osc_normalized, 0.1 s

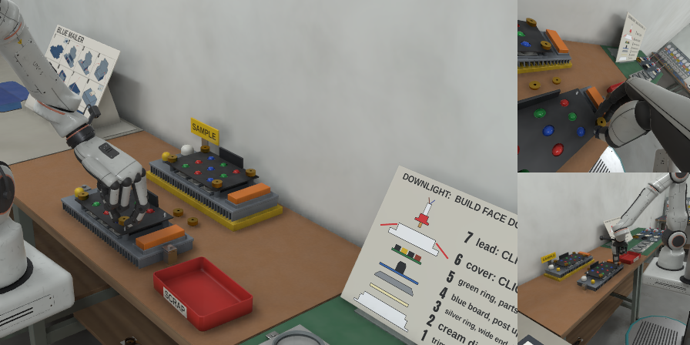R 412 53 91, 1 -1 -100, 40 -92 1, 18, tips 22 45 177, 34 83 178, 9 84 178, -15 61 80, -31 60 72. Base. Camera -459 -1275 909, 64 65 -41, 72 -69 1

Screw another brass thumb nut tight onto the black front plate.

[0.001, 0.001, -0.015, 0.000, 0.000, 0.000, 0.96, 0.000, 0.000, 0.000, 0.000, 0.000, 0.000, 0.000, 0.000, 0.000, 0.000, 0.000, 0.000, 0.000, 0.000, 0.000, 0.000, 0.000, 0.000]
